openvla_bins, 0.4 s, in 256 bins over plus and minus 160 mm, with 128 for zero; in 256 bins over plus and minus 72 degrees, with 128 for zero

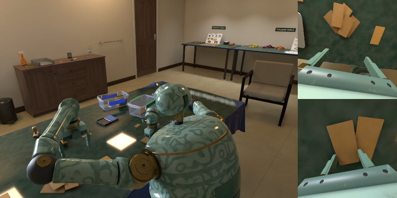R 27 288 1376, 4 91 41, 61 -35 72, 63. L -335 232 948, 1 93 38, 75 -26 61, 110. Base. Camera 800, -1 -93 -38

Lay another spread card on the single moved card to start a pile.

126 117 122 128 128 128 134 128 128 128 128 128 128 255 128 128 128
